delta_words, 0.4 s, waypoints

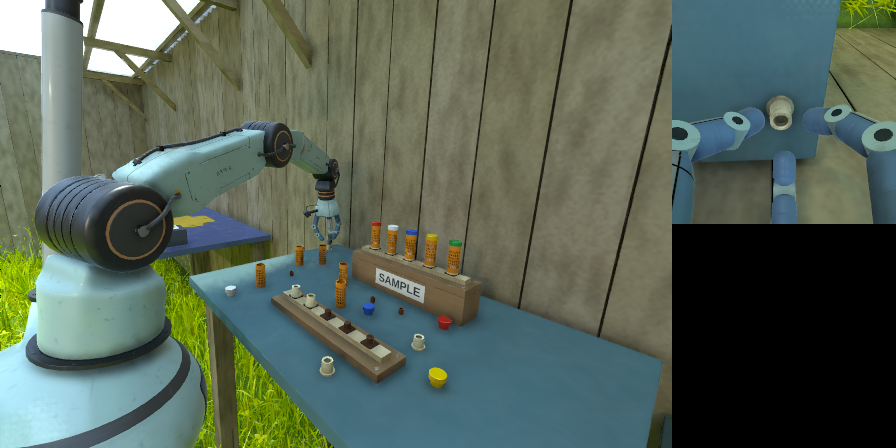R -21 300 1085, 6 99 12, -19 -11 98, 32, tips 0 -25 146, 21 12 146, -21 12 146. Base. Camera 346, 1 22 97, 100 -2 0

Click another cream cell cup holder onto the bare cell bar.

R down 3 away 2 tipaway 1 open 1t500500500i501500500m500500500 B500500500
